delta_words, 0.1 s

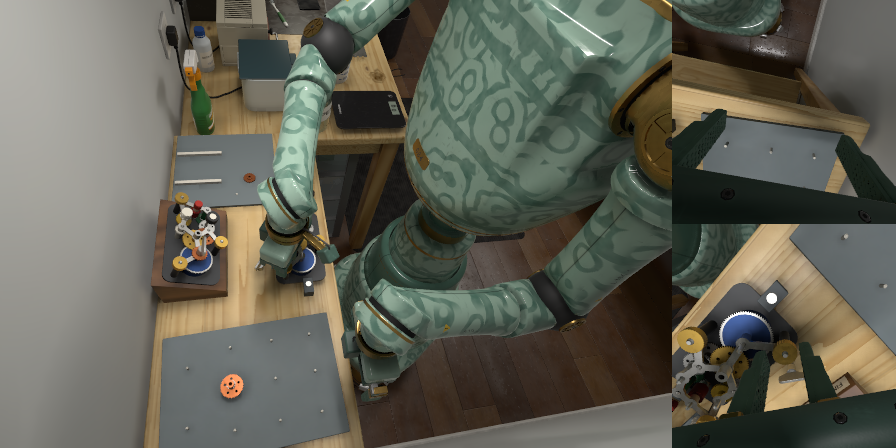R -20 649 323, -1 100 -1, -38 -1 -93, 31. L 120 639 148, 0 100 -1, 14 -1 -99, 110. Base. Camera 731, 10 84 54, 99 -12 0

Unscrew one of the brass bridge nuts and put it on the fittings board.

R down 6 tipaway 0 L right 0 B500500500
